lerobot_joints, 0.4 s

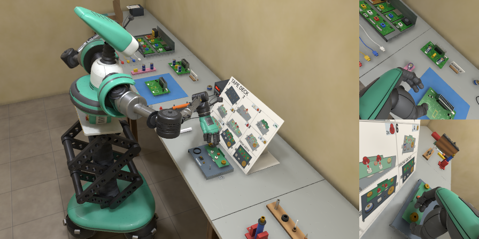R joints 117 73 -117 120 62 -104 132, 438 -385 62, -1 0 -100, 6 -100 0, 31, tips 15 24 124, 24 70 125, 6 69 125, -10 40 66, -22 39 60. L joints 138 128 -101 128 93 -83 80, 365 425 199, 33 -72 -61, -53 -67 51, 32, tips 15 -24 124, 24 -70 125, 6 -70 125, -10 -40 66, -21 -39 60. Torso joints 193. Base. Camera -210 -1427 1096, 33 73 -60, 91 -41 2
{"right_j1.pos": 117.4, "right_j2.pos": 72.9, "right_j3.pos": -116.7, "right_j4.pos": 119.6, "right_j5.pos": 62.4, "right_j6.pos": -103.8, "right_j7.pos": 131.8, "right_grip.pos": 32, "right_thumb_x.pos": 15.1, "right_thumb_y.pos": 23.8, "right_thumb_z.pos": 124.1, "right_index_x.pos": 24.0, "right_index_y.pos": 69.8, "right_index_z.pos": 125.0, "right_middle_x.pos": 6.3, "right_middle_y.pos": 69.3, "right_middle_z.pos": 124.7, "right_ring_x.pos": -10.1, "right_ring_y.pos": 40.1, "right_ring_z.pos": 66.3, "right_little_x.pos": -21.5, "right_little_y.pos": 39.3, "right_little_z.pos": 59.5, "left_j1.pos": 138.5, "left_j2.pos": 127.8, "left_j3.pos": -101.0, "left_j4.pos": 127.7, "left_j5.pos": 93.1, "left_j6.pos": -82.8, "left_j7.pos": 80.2, "left_grip.pos": 33, "left_thumb_x.pos": 14.6, "left_thumb_y.pos": -23.6, "left_thumb_z.pos": 124.0, "left_index_x.pos": 23.8, "left_index_y.pos": -70.4, "left_index_z.pos": 125.4, "left_middle_x.pos": 6.2, "left_middle_y.pos": -70.4, "left_middle_z.pos": 125.4, "left_ring_x.pos": -9.9, "left_ring_y.pos": -40.2, "left_ring_z.pos": 66.2, "left_little_x.pos": -21.1, "left_little_y.pos": -39.3, "left_little_z.pos": 59.6, "t1.pos": 193.3, "forward.pos": 0.0, "left.pos": 0.0, "turn_left.pos": 0.0}

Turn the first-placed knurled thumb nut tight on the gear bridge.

{"right_j1.pos": 116.8, "right_j2.pos": 94.2, "right_j3.pos": -115.5, "right_j4.pos": 131.8, "right_j5.pos": 46.5, "right_j6.pos": -76.1, "right_j7.pos": 81.7, "right_grip.pos": 32, "right_thumb_x.pos": 14.6, "right_thumb_y.pos": 23.8, "right_thumb_z.pos": 124.1, "right_index_x.pos": 23.9, "right_index_y.pos": 69.9, "right_index_z.pos": 125.0, "right_middle_x.pos": 6.9, "right_middle_y.pos": 68.9, "right_middle_z.pos": 124.1, "right_ring_x.pos": -10.0, "right_ring_y.pos": 40.1, "right_ring_z.pos": 65.8, "right_little_x.pos": -21.3, "right_little_y.pos": 39.4, "right_little_z.pos": 59.5, "left_j1.pos": 138.5, "left_j2.pos": 127.8, "left_j3.pos": -101.0, "left_j4.pos": 127.7, "left_j5.pos": 93.1, "left_j6.pos": -82.8, "left_j7.pos": 80.2, "left_grip.pos": 33, "left_thumb_x.pos": 14.8, "left_thumb_y.pos": -23.0, "left_thumb_z.pos": 123.9, "left_index_x.pos": 23.8, "left_index_y.pos": -70.7, "left_index_z.pos": 125.4, "left_middle_x.pos": 6.2, "left_middle_y.pos": -69.6, "left_middle_z.pos": 125.4, "left_ring_x.pos": -9.9, "left_ring_y.pos": -40.3, "left_ring_z.pos": 65.6, "left_little_x.pos": -21.5, "left_little_y.pos": -39.2, "left_little_z.pos": 59.1, "t1.pos": 193.2, "forward.pos": 0.0, "left.pos": -0.1, "turn_left.pos": 0.0}
